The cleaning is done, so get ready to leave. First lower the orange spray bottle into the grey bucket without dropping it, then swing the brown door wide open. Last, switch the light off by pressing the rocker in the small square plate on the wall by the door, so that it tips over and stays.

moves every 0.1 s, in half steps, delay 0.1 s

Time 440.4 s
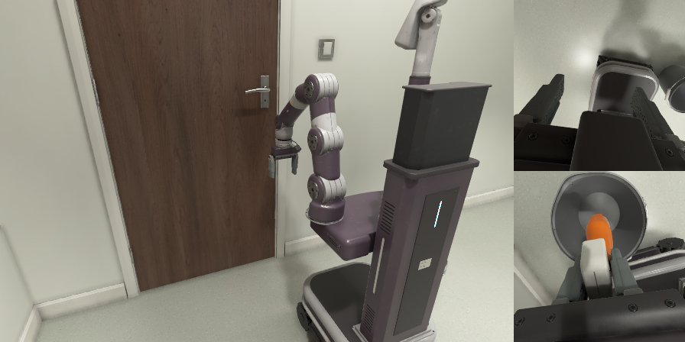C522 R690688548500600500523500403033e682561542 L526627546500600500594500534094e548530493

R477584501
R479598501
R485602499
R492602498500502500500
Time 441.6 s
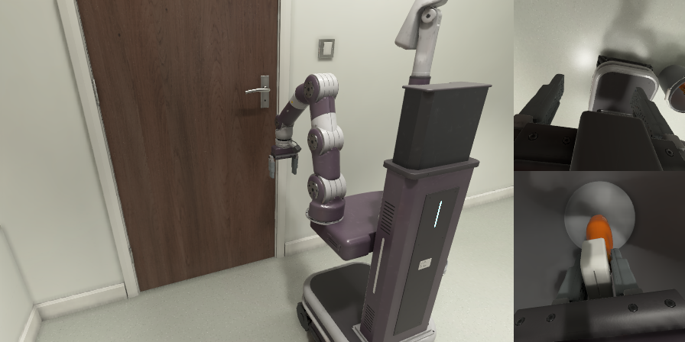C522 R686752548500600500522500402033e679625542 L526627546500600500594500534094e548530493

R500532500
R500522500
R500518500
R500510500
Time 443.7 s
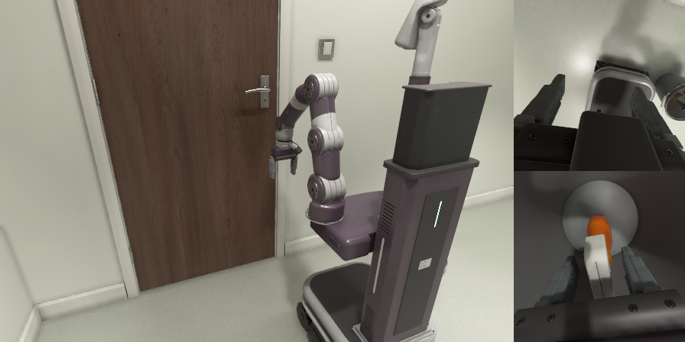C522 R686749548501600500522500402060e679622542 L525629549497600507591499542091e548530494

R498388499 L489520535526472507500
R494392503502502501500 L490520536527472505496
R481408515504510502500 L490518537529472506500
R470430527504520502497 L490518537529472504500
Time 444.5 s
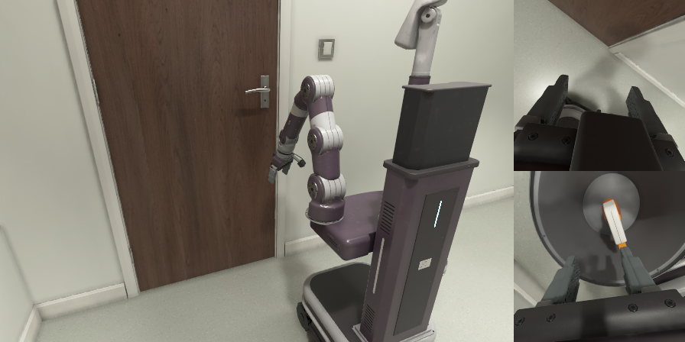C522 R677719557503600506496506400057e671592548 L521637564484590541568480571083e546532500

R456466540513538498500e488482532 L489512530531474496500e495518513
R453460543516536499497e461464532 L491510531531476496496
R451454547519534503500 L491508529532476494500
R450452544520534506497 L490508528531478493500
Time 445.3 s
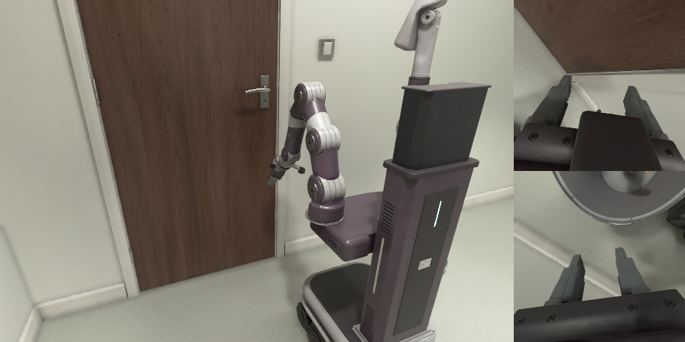C522 R657701575506596529446528421041e654576553 L516642577472566570536440571075e542539511

R450450535521530516500 L488504519532482490500
R450450535520530517500 L486504518532482490495
R451450533521528520500 L487502516532482490500
R452450531520526522495e474470484 L486502513533482488500
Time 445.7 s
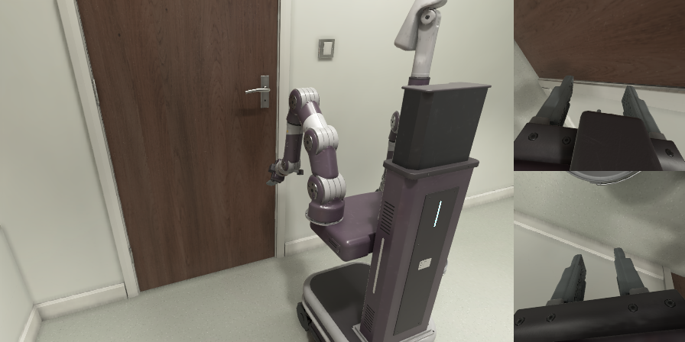C522 R647690582503591542427531438036e646570549 L513643581467551579522423560070e539545518

R453448530520526522500e475468492 L487500511533482488500
R453448530519526524500e475468496 L486500511533482488496
R455448531521526524500e477470497 L486500509533484488500
R456448529520526526495e478472495 L486500506535484489500
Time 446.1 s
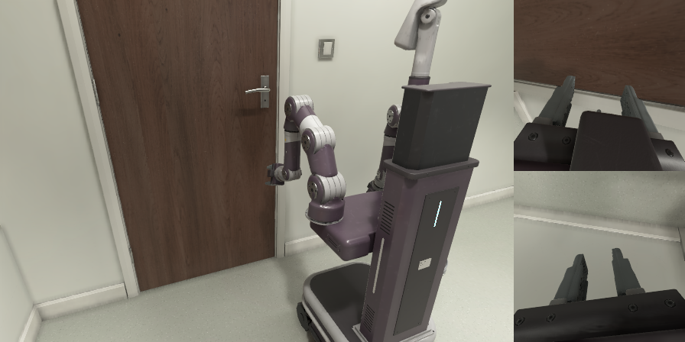C522 R638680588498584554413525458031e641563548 L510643583461535585508409541066e535553526

R457448527518524525500e479472493 L485500503535486489500
R458446525518524525500e479474493 L484498501535486489496
R458446523517522527500e479474493 L483498498535486489500
R460446524517522527496e480476492 L486498497534488491500
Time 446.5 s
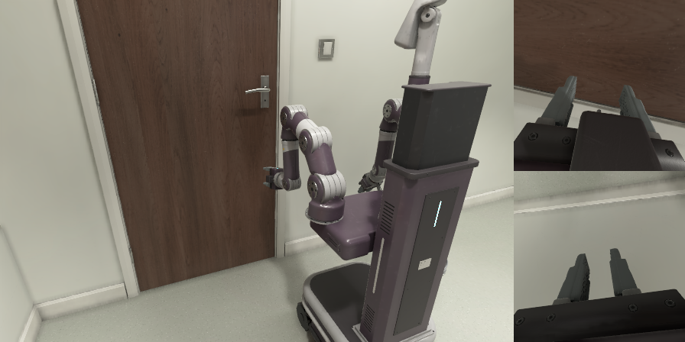C522 R630670593494577564404514474031e636557546 L507643583455520587498402521062e532563534

R463446524517522527500e481478484 L488498494534488491500
R462446521517522529497e482478482 L488496494531490492500
R462444521517522529500 L490496493523494494500
R464444522517522529500e482478491 L494496495515496497497e507520481
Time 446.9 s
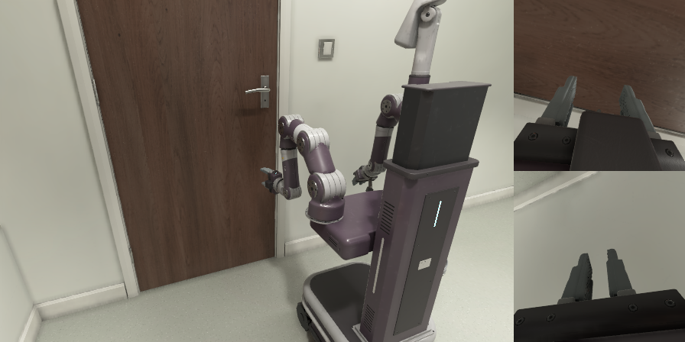C522 R623659598491567574400497491024e632552542 L505643582450504586491400499062e531573538

R465444520515520528500 L497500496507498499497e510510476
R467444519514520530496
R467442519516520531500e490480479
R468444517515520532500e488484485
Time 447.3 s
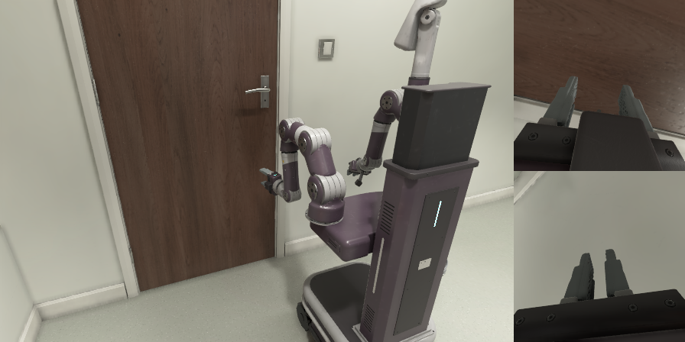C522 R615646603490556583404473506020e630548538 L504643582449501586491401496059e532574535

R468444515513518532500
R470444514513518532495
R470442514513518532500
R470442514513518532500
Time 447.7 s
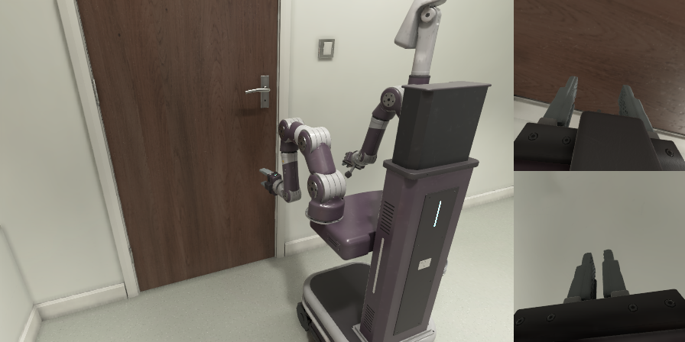C522 R609636606490547588413454514015e629544533 L504643582449501586491401496059e532574535

R471442512510518532500
R471442512510518532496
R472442510509518534500
R473442509509516534500
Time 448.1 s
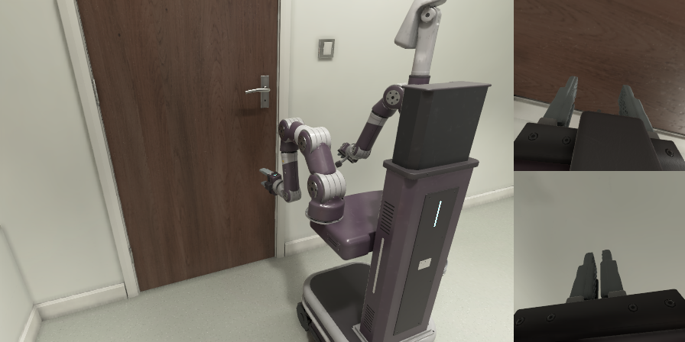C522 R603624609492538592429433521011e629542529 L504643582449502586491401496059e532574535

R475442509509516534500
R475442509508516533500
R474442507507516535500
R475442505507514535496
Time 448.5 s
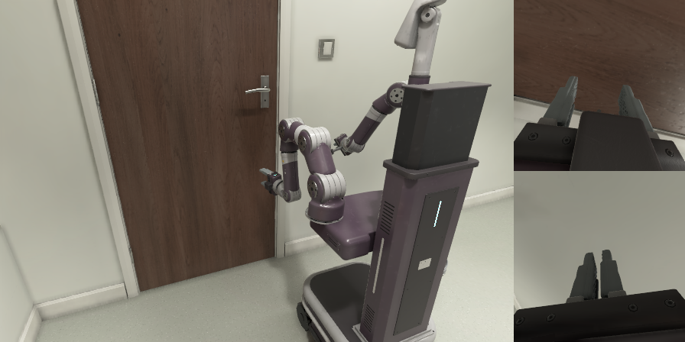C522 R597613611495531595450417525011e630539525 L504643582449502586491401496059e532574535

R477442506506514537500
R477444506504514536500
R477444506504514536500
R479446505502512535497
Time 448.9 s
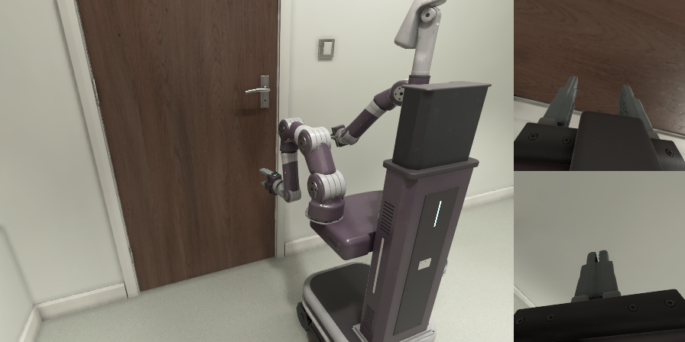C522 R592601612497527596476406526003e631537522 L504643582449502586491401496059e532574535

R480448503503510533500
R483456502501508528500
R488468501501506521500
R494480499500504513500
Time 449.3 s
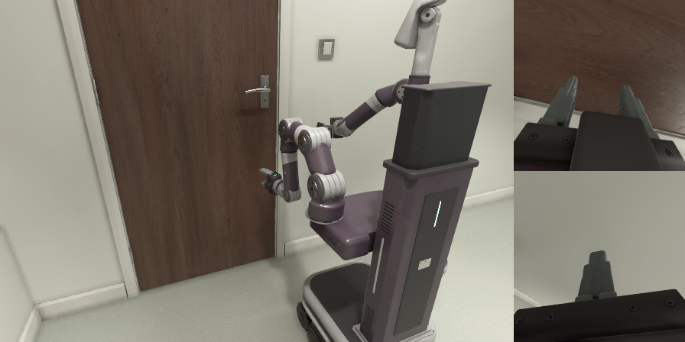C522 R588592613498526597497403526000e632536520 L504643582449502586491401496059e532574535

Re490486506
hold
hold
hold
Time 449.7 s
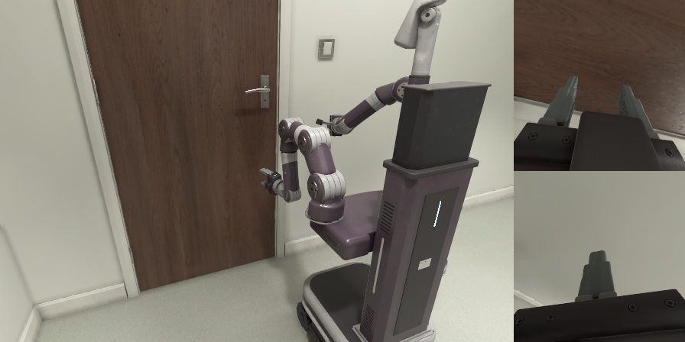C522 R588591613498526597500403526000e632535521 L504643582449502586491401496059e532574535

hold
hold
L501496498
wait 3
L500496500
R501494498 L500494500
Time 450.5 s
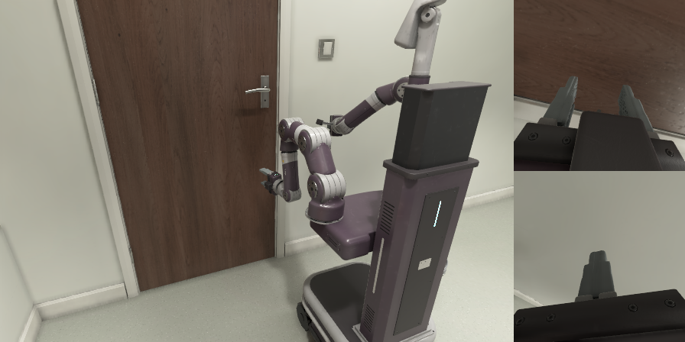C522 R588591613498526597499403526000e632535521 L504643582449502586491401496059e532574535

R501488498 L501488498
R501480498e493474505 L501480498e505480496
R501472498e492462507 L501472498e503474499
R501466498e493460505 L500466500e501468503
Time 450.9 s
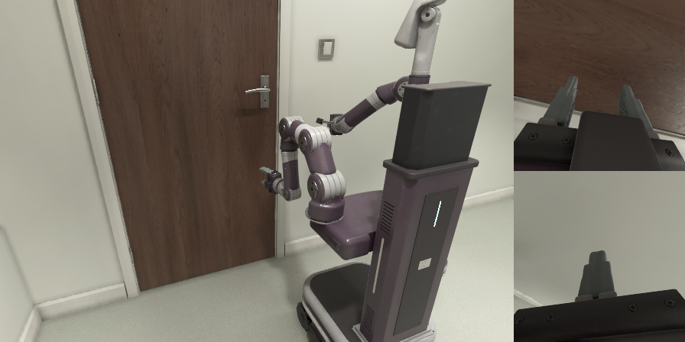C522 R588588613498526597499403526000e631530521 L504639582449501586491401496059e532570534

R501464498e499464502 L501464498e501464503
R503456499e499458502 L501456498e502456501
R501450498e500452500 L501450498e502450501
R501444498e501450498 L500444500e503444499
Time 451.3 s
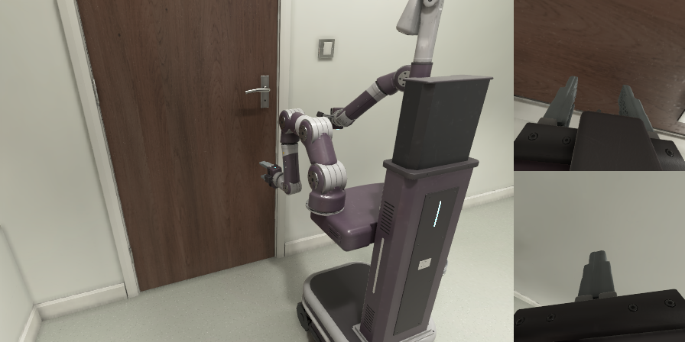C522 R588579613498526597500403526000e631521521 L504630582449502586491401496059e532561534

R501438498e504450497 L501438498e505440496
R503442499e504452497 L501442498e504444497
R501448498e500454500 L501448498e503450499
R501454498e497454501 L500454500e502454501
